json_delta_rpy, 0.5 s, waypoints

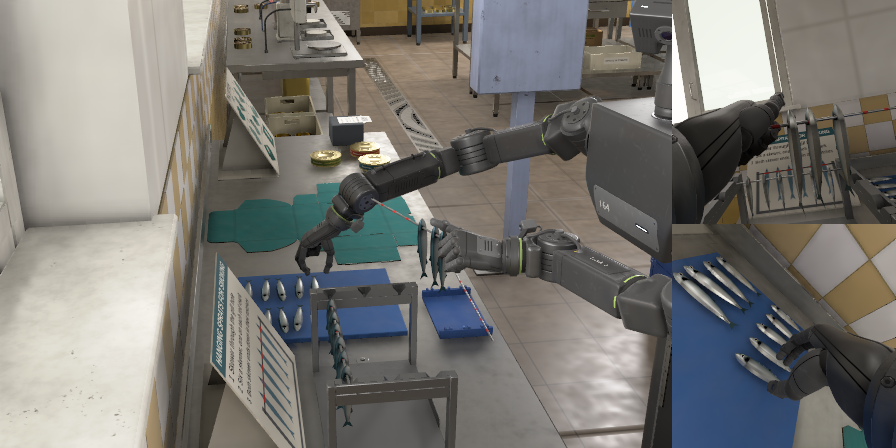R 589 -448 59, 0 0 -100, 97 -25 0, 29, tips 12 18 105, 20 60 105, 6 60 105, -9 33 55, -18 33 50. L 509 27 286, 60 -60 -53, -73 -13 -67, 0, tips 45 -84 65, 19 -39 47, 4 -37 45, -10 -35 39, -24 -37 42. Base. Camera 1015 1214 890, -25 -89 -39, -96 28 -2

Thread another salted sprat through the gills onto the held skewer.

{"right": {"position": {"x": 2.3, "y": -1.2, "z": -17.5}, "rotation": {"roll": 0.0, "pitch": 0.0, "yaw": 0.8}, "grip": 0.23, "thumb": {"thumb_x": 1.2, "thumb_y": 6.1, "thumb_z": -1.4}, "index": {"index_x": -0.5, "index_y": -2.2, "index_z": -0.5}, "middle": {"middle_x": 0.0, "middle_y": -2.2, "middle_z": -0.5}, "ring": {"ring_x": 0.0, "ring_y": 1.0, "ring_z": -1.0}, "little": {"little_x": -0.4, "little_y": -0.3, "little_z": -0.4}}, "left": {"position": {"x": 0.2, "y": 0.3, "z": 0.0}, "rotation": {"roll": -0.1, "pitch": 0.0, "yaw": 0.0}, "thumb": {"thumb_x": 0.3, "thumb_y": 0.2, "thumb_z": 0.2}, "index": {"index_x": 0.2, "index_y": -1.8, "index_z": -0.9}, "middle": {"middle_x": 0.0, "middle_y": -0.9, "middle_z": -0.5}, "ring": {"ring_x": -0.1, "ring_y": -1.2, "ring_z": -0.7}, "little": {"little_x": 0.0, "little_y": -0.2, "little_z": -0.2}}}
